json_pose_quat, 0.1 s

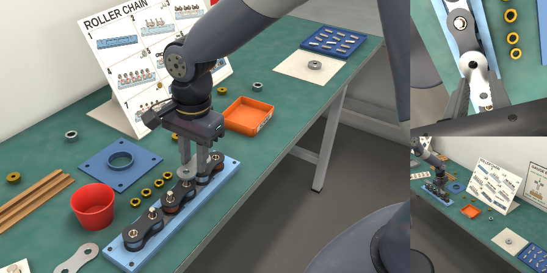R 457 151 81, -1 0 -100, 95 33 -1, 28. Base. Camera -37 472 593, 65 -46 -61, -58 -82 0
{"arm": {"position": [0.457, 0.151, 0.081], "rotation": [0.005, -0.581, -0.814, 0.003], "gripper": 0.028}, "base": [0.000, 0.000, 0.000]}

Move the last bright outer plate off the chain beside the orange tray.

{"arm": {"position": [0.479, 0.126, 0.092], "rotation": [0.005, -0.581, -0.814, 0.001], "gripper": 0.019}}
